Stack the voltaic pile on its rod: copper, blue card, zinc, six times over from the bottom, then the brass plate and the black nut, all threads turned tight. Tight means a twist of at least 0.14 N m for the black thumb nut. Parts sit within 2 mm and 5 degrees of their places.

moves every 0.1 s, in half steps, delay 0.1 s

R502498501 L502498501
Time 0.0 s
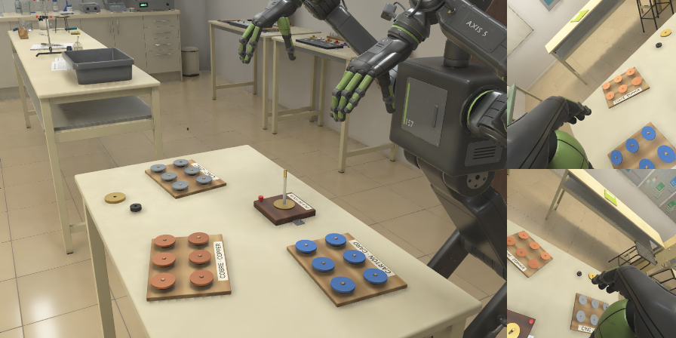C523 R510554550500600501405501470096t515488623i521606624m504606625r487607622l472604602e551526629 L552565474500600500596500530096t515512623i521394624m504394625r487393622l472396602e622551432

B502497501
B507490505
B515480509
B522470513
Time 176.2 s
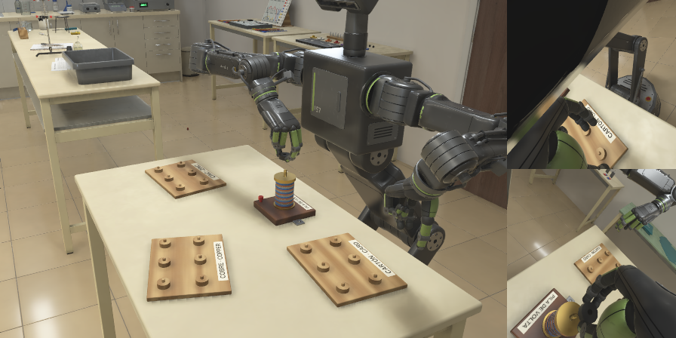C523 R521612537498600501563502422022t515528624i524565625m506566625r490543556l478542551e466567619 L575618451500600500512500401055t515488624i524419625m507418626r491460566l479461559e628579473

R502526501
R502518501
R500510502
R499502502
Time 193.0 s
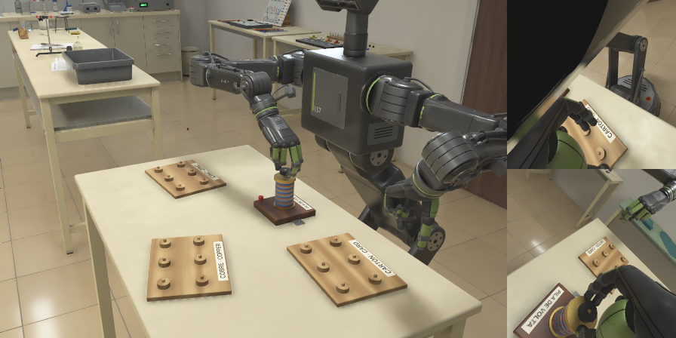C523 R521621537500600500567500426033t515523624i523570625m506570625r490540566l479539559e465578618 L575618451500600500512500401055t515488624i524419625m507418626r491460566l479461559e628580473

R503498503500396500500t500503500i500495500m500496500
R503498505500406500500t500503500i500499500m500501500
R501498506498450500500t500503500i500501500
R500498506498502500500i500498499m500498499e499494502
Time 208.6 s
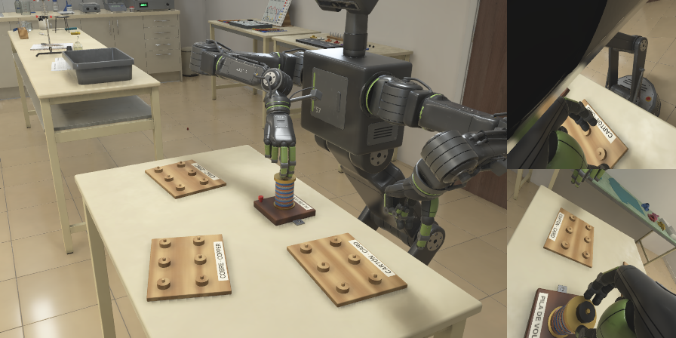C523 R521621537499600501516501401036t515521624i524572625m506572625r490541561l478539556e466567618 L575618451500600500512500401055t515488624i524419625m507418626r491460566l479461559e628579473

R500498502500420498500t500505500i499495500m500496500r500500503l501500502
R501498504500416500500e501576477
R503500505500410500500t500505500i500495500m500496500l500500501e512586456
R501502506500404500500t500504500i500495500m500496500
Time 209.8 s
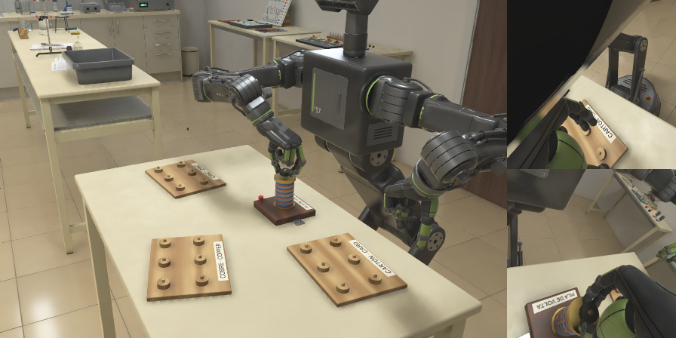C523 R522622538500600501588501453021t515529624i524564625m507567624r490540562l479539557e467585613 L575618451500600500512500401055t515488624i524419625m507418626r491460566l479461559e628580473

R498496499498588500500r500500497l500500498
R498496499500588500500t502517495i498492498r500501497l500500498e498476507 Le500498500
R498496500500588500500t502520494i498490498m500490497l500500498
R496496501500590500500t502519495i498491498m500491497r500501498l500501498
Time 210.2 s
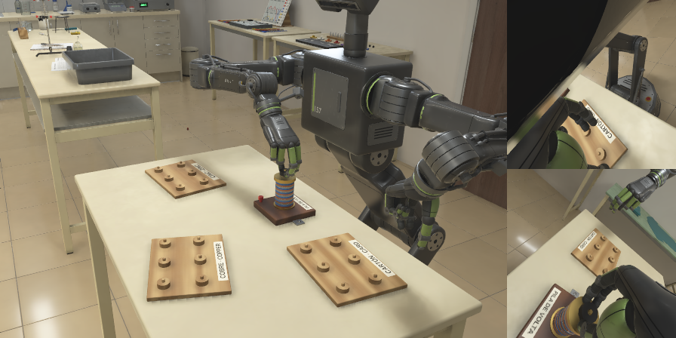C523 R522622537500600501540501408021t515529624i524564625m506566625r490540559l479539554e464578619 L575618451500600500512500401055t515488624i524419625m507418626r491460566l479461559e628579473

R496496499500590500500t501517495
R496498501500598500500t501515496i499492498m499493498r499501499l500501499
R496498501500608500500t500510497i499495498m500496498r500501499
R496496501500612502500t500504499i500498499m500499499r500501500e554462402
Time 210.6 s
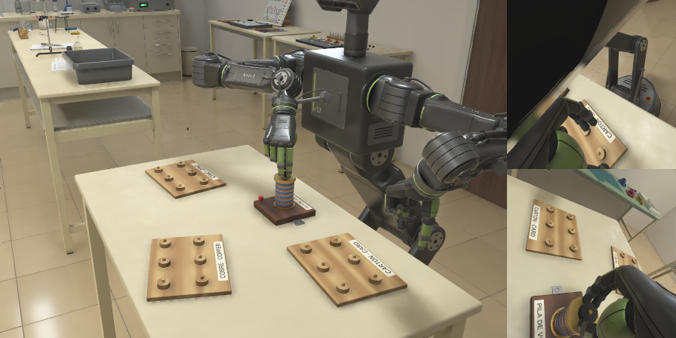C523 R522622537501600500472501404021t516529624i524564626m506566625r490541557l478540552e468575610 L575618451500600500512500401055t515488624i524419625m507418626r491460566l479461559e628579473

R499496502500598502500t500499500i500501500m500501500r500499501l500499500e560428417
R499496502500530502500t500498500i500504500m500504500e525440475
R499496504500456500500t501496499i500506500m500506500
R497498505500422500500t500494499i499508500m500506500r500500502l501500503e460518562
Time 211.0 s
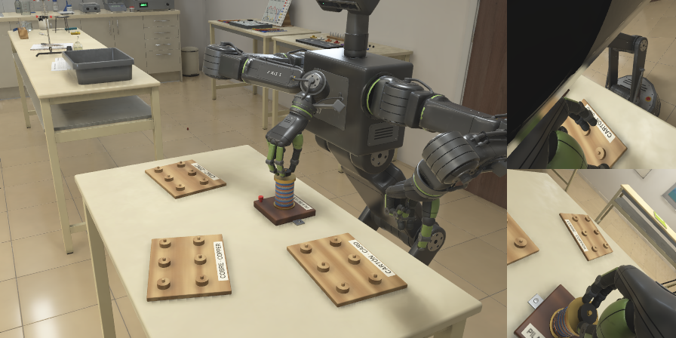C523 R521622537500600500424500435025t515526625i524565625m506567625r490541557l478540552e477564596 L575618451500600501512501401055t515488624i524419625m507418626r491460566l479461559e628579473

R499500504500416500500i499505500m500503500r500500506l501500503
R500500502500416500500
R502498501500416500500t500505500i500495500m500496500r500500506l500499505
R503498503500416500500t500505500i500495500
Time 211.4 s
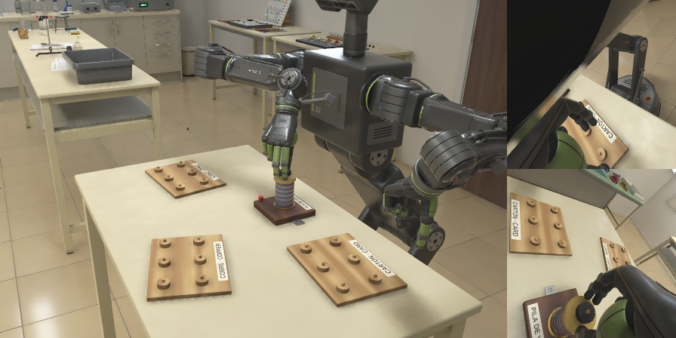C523 R521622537500600500474500403037t515520624i524572625m506573625r490540562l479540555e468568611 L575618451500600500512500401055t515488624i524419625m507418626r491460566l479461559e628579473

R503498503500422498500i500495500m500496500
R500496502498452499500t500503500i500495500m500496500
R500498502498488499500m500496500
R501500504500532500500t500502501i500499500m500496501
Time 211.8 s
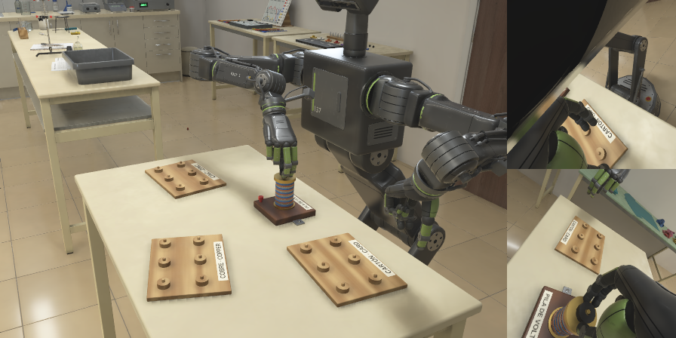C523 R521621537500600500526500403027t515525624i524567625m506568625r490540566l478539559e465572619 L575618451500600500512500401055t515488624i524419625m507418626r491460566l479461559e628579473

R503498503502566500500t500502500i500497499m500499500
R503498503500580500500t501512497i499492498m500496498r500500498l501501499
R500498502498584500500t503519494i498489497m499492496r500500497l501501497e528476437
R500498502500584500500t503519494m499491496
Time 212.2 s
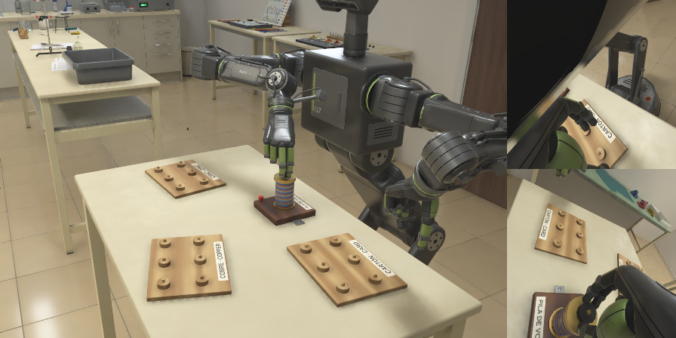C523 R522622537500600501486501401023t515527624i524565625m506566625r490540566l479539559e467569614 L575618451500600500512500401055t515488624i524419625m507418626r491460566l479461559e628579473

R499498502500586500500t502511497i499494498m500495498
R499496502500586500500t500503499i500498499m500499499r500500501l500500501e545486425
R499496502500572500500t500499500i500501500m501502500r500500502
R500498502500506500500t500497500i500504500m500504500l500500502
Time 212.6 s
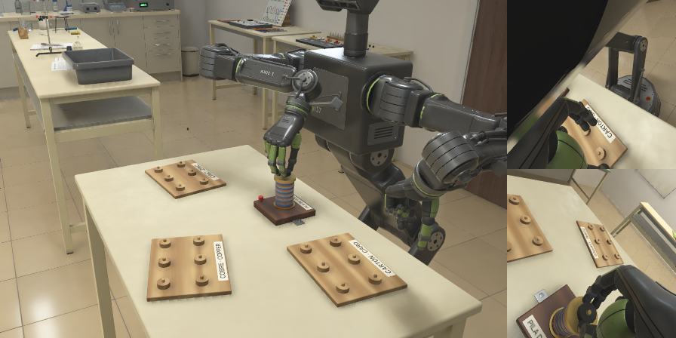C523 R521622537500600500430500429023t515527624i524564625m506565625r490540563l479540557e475566599 L575618451500600500512500401055t515488624i524419625m507418626r491460566l479461559e628579473

R500498502500434500500t500495500i500506500m500505500
R498498507500402500500t500494500i500507500m500505500e454508579
R498498507498398500500r500500501l500500501
R501498504498402500500t500499500
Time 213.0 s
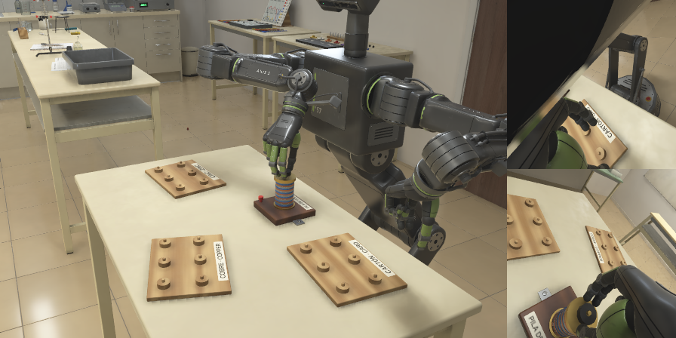C523 R521622537500600501454501411033t514522624i524570625m506571625r490540565l479540558e471567606 L575618451500600500512500401055t515488624i524419625m507418626r491460566l479461559e628579473

R504498501500406500500e479504557
R504498501498410500500
R500498502498416499500
R499498502500420498500
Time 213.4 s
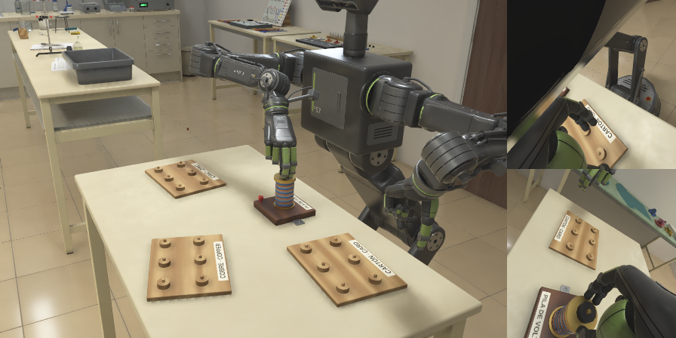C523 R522622537499600501522501402037t514521624i524572625m506572625r490540566l479539559e465569619 L575618451500600500512501401055t515488624i524419625m507418626r491460566l479461559e628579473

R499498502500420500500e501548485
R501498504498418500500e504568474
R503500505500412500500t501511500i500489500m500490500
R503500505500404500500t501506500i500497500m500498500
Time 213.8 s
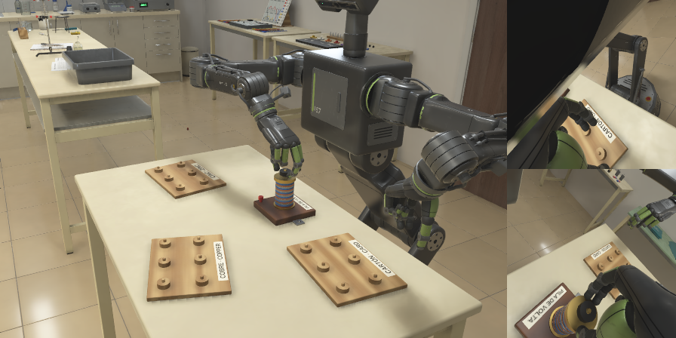C523 R521622537500600500574500432036t514521624i524572625m506572625r490540566l479539559e465579617 L575618451500600500512500401055t515488624i524419625m507418626r491460566l479461559e628580473

R503498503500424498500i500496500m500497500
R501498504500464498500i499498500
R501498504498492500500t500510498i499493499m500494499r500500499l500500499
Rt501518495i499490497m499491497r500500497l501500497
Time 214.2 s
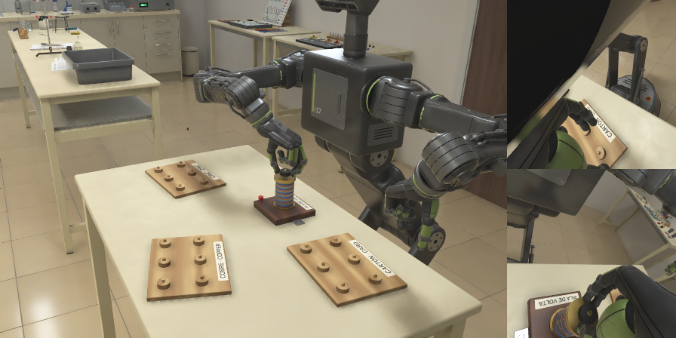C523 R522622537501600500597499477026t516526624i524567625m506568625r490540566l479539559e469585608 L575618451500600500512501401055t515488624i524419625m507418626r491460566l479461559e628580473

Rt500510498i500495499m500495499
Rt501512497i499496499m500494498r500500497
R500498502t502514496i499495498m500492497r500500497l500500498
Rt502516495i499494498l500500498
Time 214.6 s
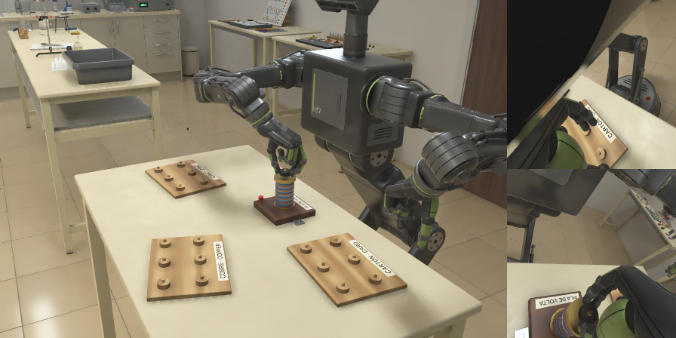C523 R522622537501600500597499478022t515528624i524564625m506567625r490540562l479540556e469585608 L575618451500600500512500401055t515488624i524419625m507418626r491460566l479461559e628580473

Rt502517495i499492498m499491497r500500497l500501498
R500498502500528502500r500500497l500501498
R500498500500570502500l500501498
R500498500498592500500m500491497r500501498l500501498e478456553
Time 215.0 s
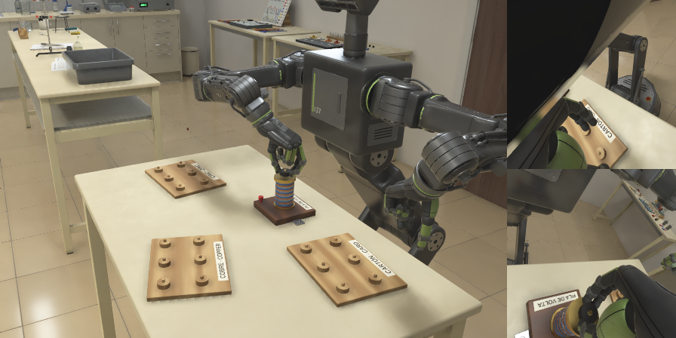C523 R522622537500600501593501463021t516529624i524563625m506566625r491540559l479541553e468585610 L575618451500600500512500401055t515488624i524419625m507418626r491460566l479461559e628580473

R498498500498590500500t501518495m500490497l500501498e486436543
R498498499498582500500t501521493i498490497m500489496r499501498
R498498499498580499500t501523492i498488496m500487495r499501499
R498498500500578498500e503494495
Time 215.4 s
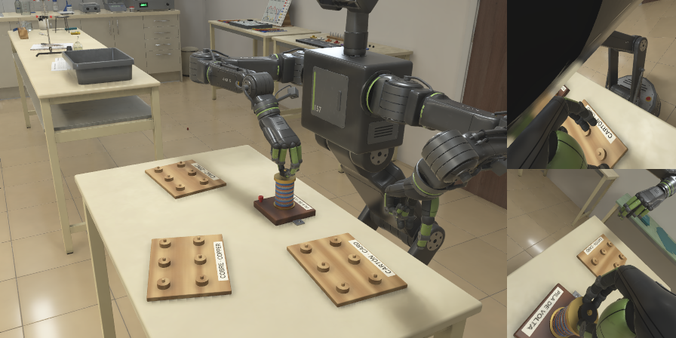C523 R522622537500600500550500414020t517529624i524564625m506566625r490541557l478542551e465574619 L575618451500600500512500401055t515488624i524419625m507418626r491460566l479461559e628579473

R498498500500566500500r500502499e502532483
R496496501498538500500
Rt501522493i498490497m499488496
R496498501t501523492
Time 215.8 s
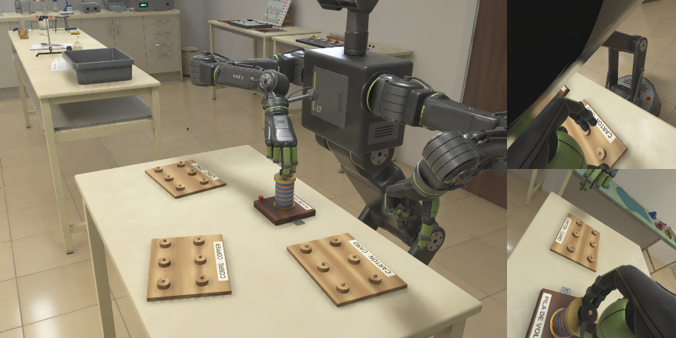C523 R522622537501600499515499401020t516529624i524563625m507566625r490543556l478542551e465576618 L575618451500600500512500401055t515488624i524419625m507418626r491460566l479461559e628579473

Rt501524492m499488495
Rt501515496i499494498m500492497
R496498501502498501500t500502500i500499500m500499500
R496498501502486501500t500498500i500502500m500502500
R496498501500460500500t500497500i500504500m500504500
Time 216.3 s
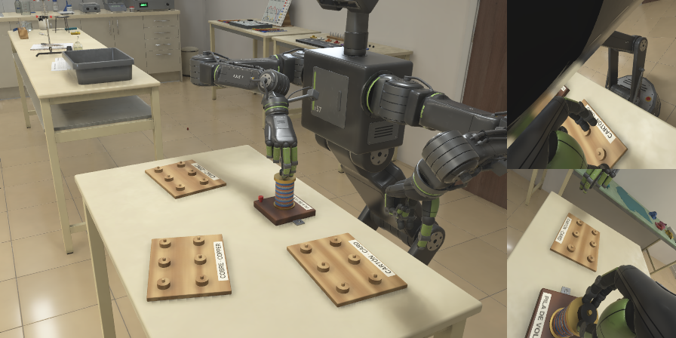C523 R522622537500600500517500401023t516527625i524564625m507566626r490543556l478542551e465575618 L575618451500600500512500401055t515488624i524419625m507418626r491460566l479461559e628579473

R497500503500438500500t499494500i500508500m500507500r500499501l500499501
R499500504500428500500t499494500i499508500m500505500r500499502
R502498501500424500500t499506500i499496500m500495500r500497510l501498508
R504498501500424500500t499507500i500495500r500498509l501498508
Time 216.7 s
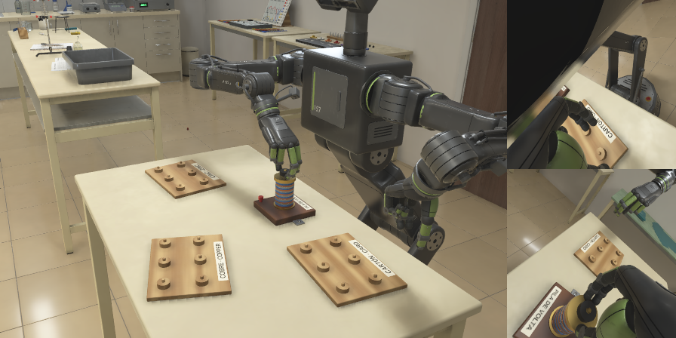C523 R521622537500600500559501419035t516522625i524572625m507572625r490542558l478541552e464578619 L575618451500600500512500401055t515488624i524419625m507418626r491460566l479461559e628579473

R503498503500436498500i500495500
R501498504500466498500t500501500i500499500m500495500
R501498504498490500500t500509498i499495499m499496499
Rt501519494i499491497m499492496r500500497l500500498
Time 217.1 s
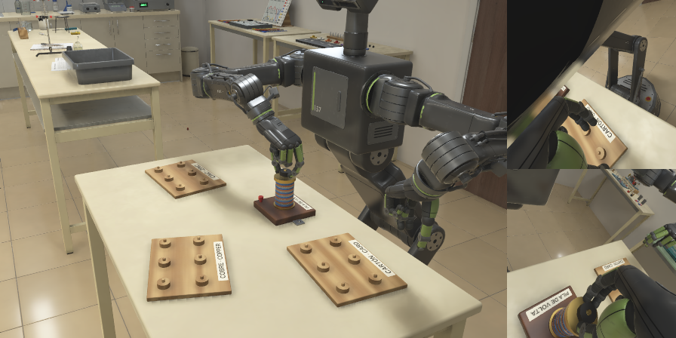C523 R522622537501600500584499446025t516527625i524567626m507566626r490540566l479539560e466584615 L575618451500600500512500401055t515488624i524419625m507418626r491460566l479461559e628579473

Rt502527490i498488496m499489494l501500497
Rt501524491i499490497m500489495r500500497
Rt500517495i499493498m500492497r500500497l501501497
Rr500500497
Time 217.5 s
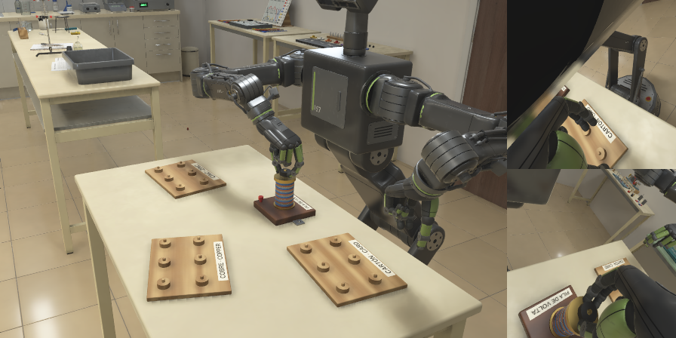C523 R521622537500600500584500446021t516530624i524565625m506566625r490540563l479539557e466584615 L575618451500600500512500401055t515488624i524419625m507418626r491460566l479461559e628579473

Rr500500497l500500498
R500498502500514500500r500500497l500500498
R500498502500548500500
R500496502500574500500t501518494r500501498l500501498
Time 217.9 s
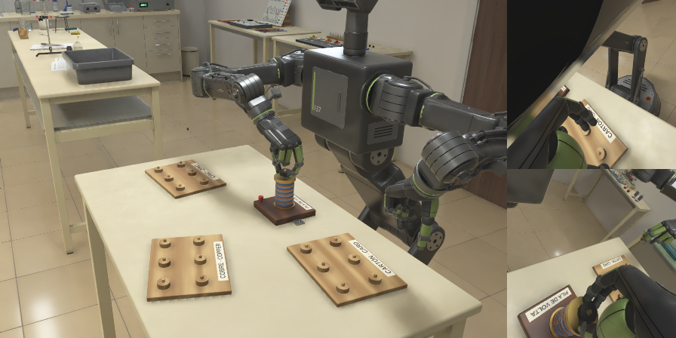C523 R522622537500600500579500438021t515529624i524565625m506566625r490540559l479540554e466583615 L575618451500600500512500401055t515488624i524419625m507418626r491460566l479461559e628579473

R500496502500584500500t503521493i498491497m500490496r500501498l500501498
R500498502500584500500t506523492i498490497m500488495e500490500
R500496502500586500500t508524492i498489497r499501499l500501499
R501496504498584500500t510524492
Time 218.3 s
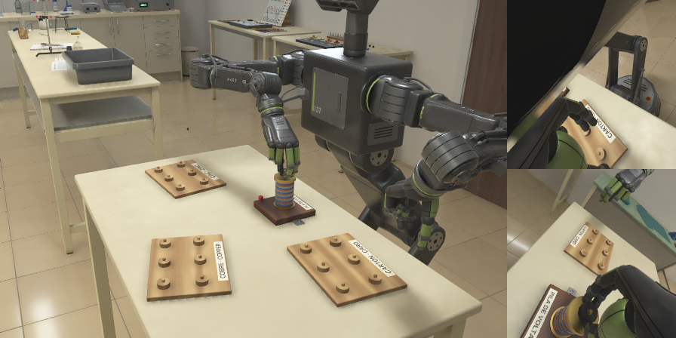C523 R522622537500600501528501404019t509530623i524564625m506565625r490541557l479541552e464578619 L575618451500600500512500401055t515488624i524419625m507418626r491460566l479461559e628579473

R500496502498556500500t512523492m499488495r500501499l500501499
Rt514523492r500502499
R499496502500506500500
Rt516522492i497491497
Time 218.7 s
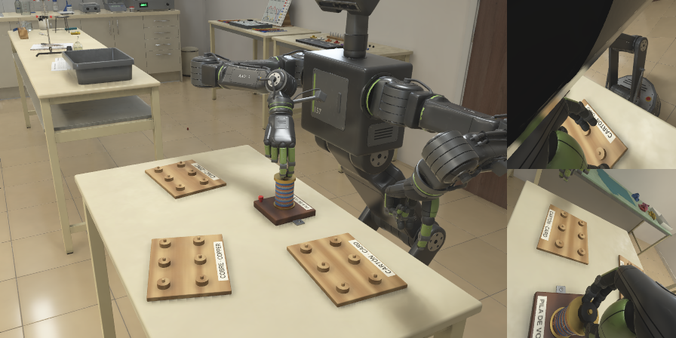C523 R522622537500600500496500400019t507531623i525563625m507566625r490543556l478542551e466576615 L575618451500600500512500401055t515488624i524419625m507418626r491460566l479461559e628580473

R500496502
R500496502500506500500t517521493i497491497m499489496
R501496504500532500500
R503496503500560500500t518522493
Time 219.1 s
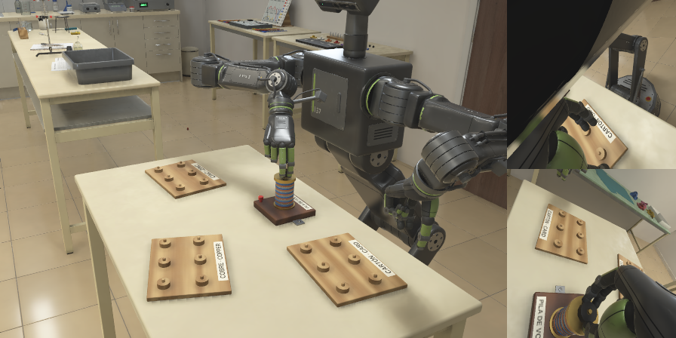C523 R521622537500600500492500400019t508530623i525564625m506565625r490543556l478542551e466576615 L575618451500600500512500401055t515488624i524419625m507418626r491460566l479461559e628580473

R505496505500550500500
R505496505500522500500t518521493m500492497
Rt518519494i496487496m500494498
Rt516517494m500497499
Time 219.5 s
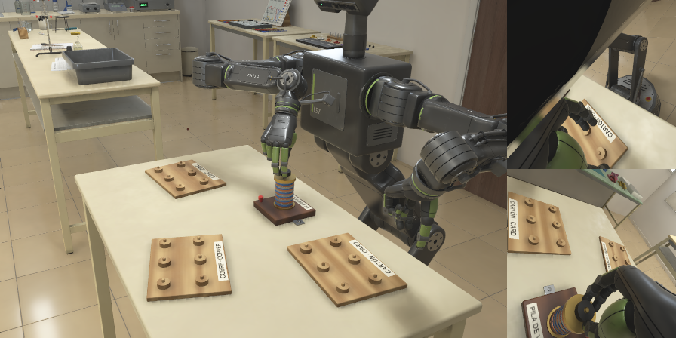C523 R520622538500600500465500406016t509532623i524566625m506561624r490543556l478542551e468574609 L575618451500600500512500401055t515488624i524419625m507418626r491460566l479461559e628580473

R513496501t511513496i498489497m500498499
Rt505505499i500496499m500499499
Rt500499500i501501500m500501500
Rt501497500i501503500m500503500
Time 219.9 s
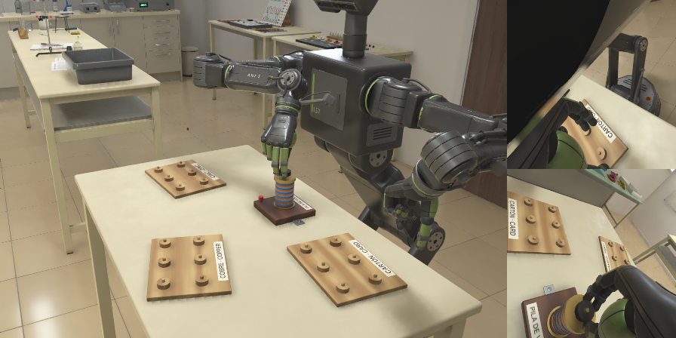C523 R521622538500600500465500406018t508532623i524567625m506562624r490543556l478542551e468574609 L575618451500600500512500401055t515488624i524419625m507418626r491460566l479461559e628580473

Rt502495500i500505500m500504500
Rt505486501i500512500m500513501r500499502l500499501
Rt507486501i499508500m501514501r500498506l501498505
Rt505492501i500503500m501513501r500499504l500498504
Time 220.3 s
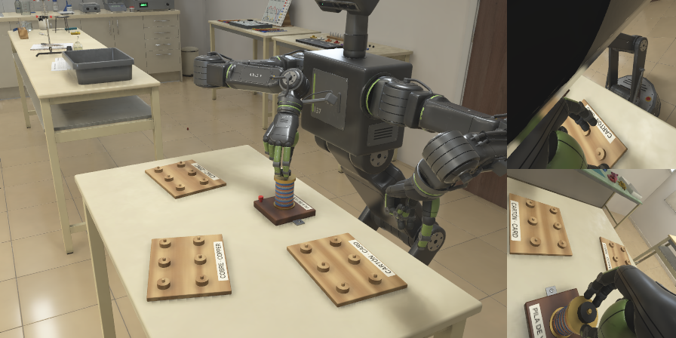C523 R522622537500600500465500406037t511522624i524576626m506572625r490542557l478541551e469574608 L575618451500600500512500401055t515488624i524419625m507418626r491460566l479461559e628580473

Ri500499500m501503500r500497504l501499506
Ri500499500m500498500r500498504
Rl501500504
Rl500500502
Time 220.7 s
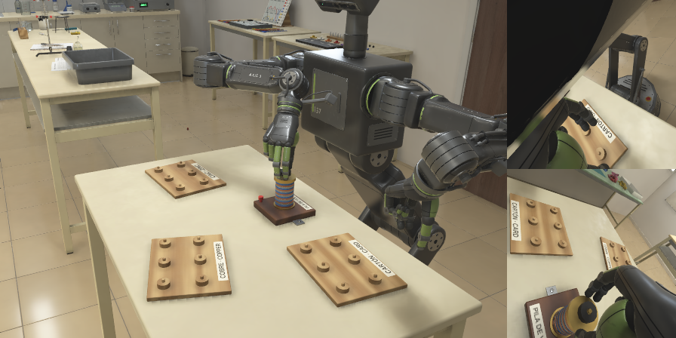C523 R522622537500600500465500406045t514517625i524576626m506577625r490539563l479539558e469574608 L575618451500600500512500401055t515488624i524419625m507418626r491460566l479461559e628580473

R500496502r500500502
R501480504r500501501
R499462504r500501501
R486450512r500501501
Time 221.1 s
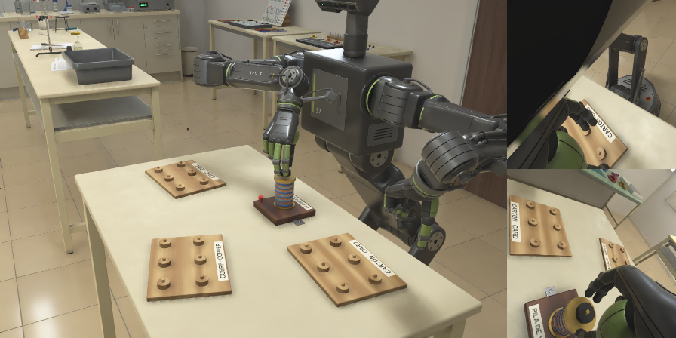C523 R522619538500600500465500406045t515517625i524576626m506576625r490540565l478539559e469573608 L575618451500600500512500401055t515488624i524419625m507418626r491460566l479461559e628580473

R470448522
R447460536
R430476548
R420488553
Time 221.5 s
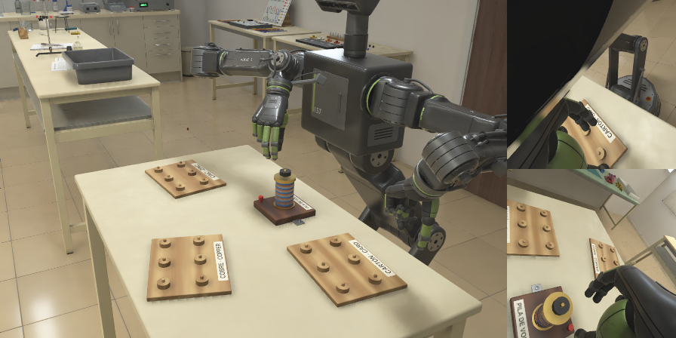C523 R513610543500600500465500406045t515517625i524576626m506576625r490540566l478539559e466569617 L575618451500600500512501401055t515488624i524419625m507418626r491460566l479461559e628580473

R418492553
R422492550
R428494549
R442494539
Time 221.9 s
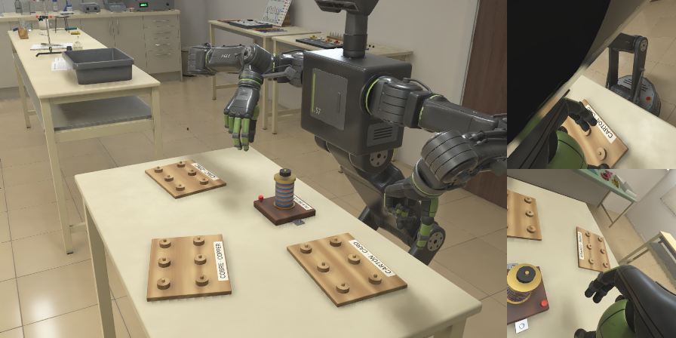C523 R495608553500600500465500406045t515517625i524576626m506576625r490540566l478539559e462572638 L575618451500600500512500401055t515488624i524419625m507418626r491460566l479461559e628580473

R458494529
R479496515e502494524
R493498506e501490506
Re500498498
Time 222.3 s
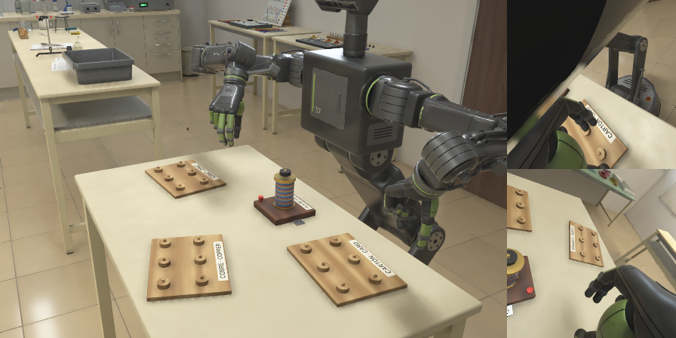C523 R488608558500600500465500406045t515517625i524576626m506576625r490540566l478539559e462574649 L575618451500600500512500401055t515488624i524419625m507418626r491460566l479461559e628580473

hold
hold
hold
hold
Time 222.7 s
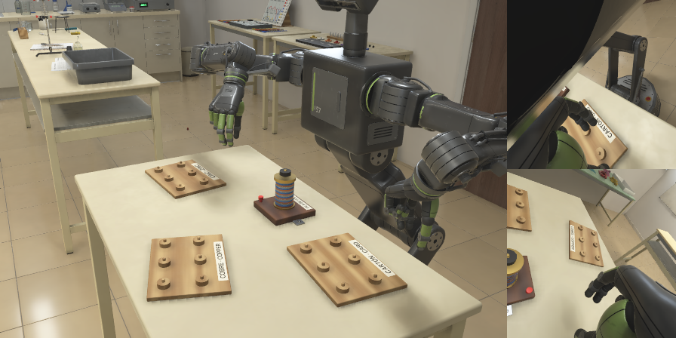C523 R487608558500600500465500406045t515517625i524576626m506576625r490540566l478539559e462574649 L575618451500600500512500401055t515488624i524419625m507418626r491460566l479461559e628579473

hold
hold
hold
hold
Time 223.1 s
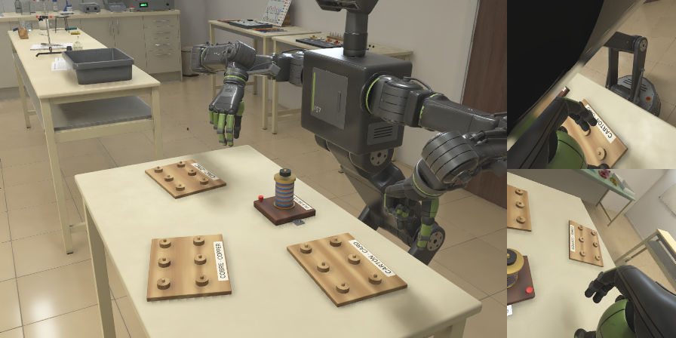C523 R487608558500600500465500406045t515517625i524576626m506576625r490540566l478539559e462574649 L575618451500600500512500401055t515488624i524419625m507418626r491460566l479461559e628579473

hold
hold
hold
hold
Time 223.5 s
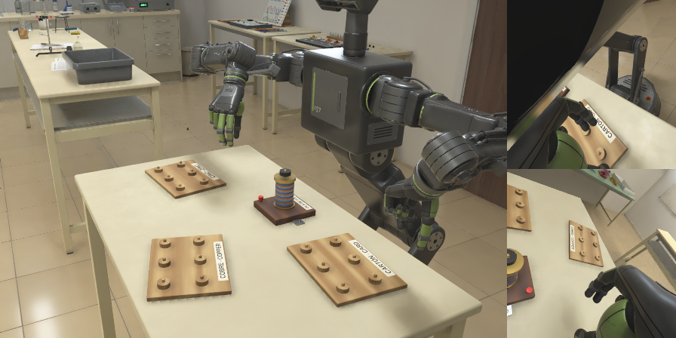C523 R487608558500600500465500406045t515517625i524576626m506576625r490540566l478539559e462573649 L575618451500600500512500401055t515488624i524419625m507418626r491460566l479461559e628579473

done
